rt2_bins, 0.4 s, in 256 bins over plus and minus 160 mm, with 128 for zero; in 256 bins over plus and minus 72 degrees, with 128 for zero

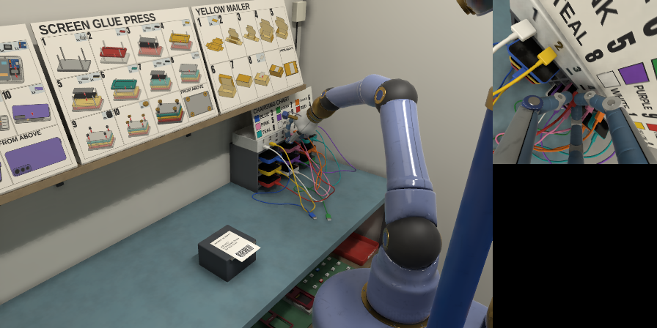R 646 -391 184, 67 -8 -73, 24 -92 32, 9, tips 0 -13 144, 7 3 142, -12 11 147. Base. Camera -130 736 759, 59 -67 -45, -75 -66 0

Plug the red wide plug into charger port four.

0 130 129 129 127 128 127 255 128 128 128 128 128 128 128 128 128 128 128 128
